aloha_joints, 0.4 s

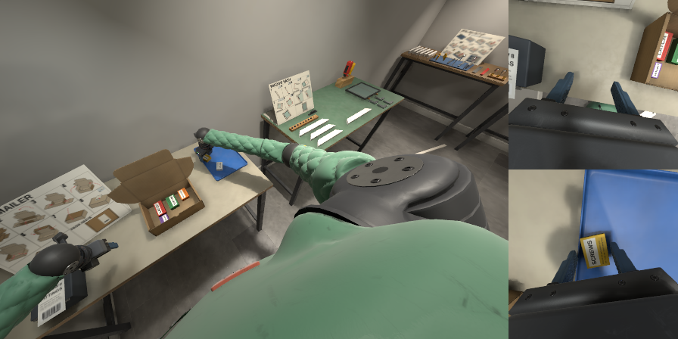R joints 41 31 -52 75 47 -71 12, 900 -242 30, 24 9 -97, 34 -94 0, 60. L joints 26 64 -56 128 35 -73 61, 582 318 146, 37 0 -93, -1 -100 0, 70. Torso joints 932. Base. Camera 123 -43 844, 49 -38 -79, -60 -80 1
[0.454, 1.124, -0.983, 2.233, 0.619, -1.268, 1.063, 0.63, 0.723, 0.543, -0.915, 1.308, 0.813, -1.234, 0.209, 0.55, 0.932, 0.000, 0.000, 0.000]

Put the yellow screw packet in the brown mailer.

[0.454, 1.124, -0.983, 2.233, 0.620, -1.268, 1.063, 0.63, 0.724, 0.541, -0.916, 1.304, 0.812, -1.233, 0.208, 0.29, 0.932, 0.000, 0.000, 0.000]
